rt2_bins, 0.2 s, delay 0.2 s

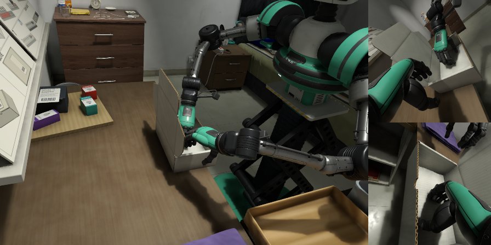R 472 -37 777, 2 -1 -100, 44 90 0, 56, tips 15 11 124, 21 82 125, 4 83 125, -12 83 121, -28 86 109. L 513 154 882, 16 -29 -94, -21 92 -32, 57, tips 14 -10 124, 21 -83 125, 4 -83 125, -12 -83 121, -28 -85 109. Base. Camera 823 692 1402, -34 -75 -56, -93 34 11

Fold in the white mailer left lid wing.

0 128 128 128 127 128 129 92 128 128 128 128 129 128 128 128 128 128 128 128 128 128 128 135 146 131 94 119 157 103 128 128 128 128 128 128 128 128 128 128 128 128 128 128 128 128 128 128
